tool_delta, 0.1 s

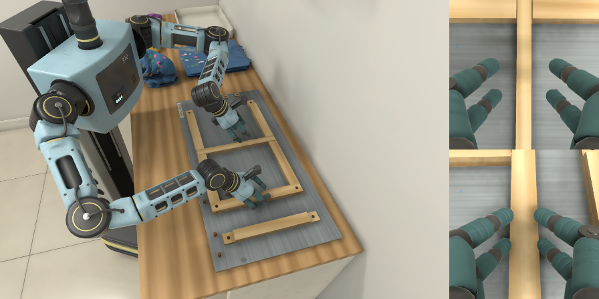R 120 754 482, 69 71 18, 25 0 -97, 19, tips 19 -18 131, 19 17 131, -19 21 132, -19 -21 132. L 63 699 713, 53 84 14, 26 0 -97, 47, tips 19 32 131, 19 -32 131, -19 -32 131, -19 33 131. Base. Camera 798, 0 75 66, 100 -1 0

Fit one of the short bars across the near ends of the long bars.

R498500502500500500501t500500500i500500500m500472488r500528488 L500500500t500500500i500500500m500500500r500500500 B500500500
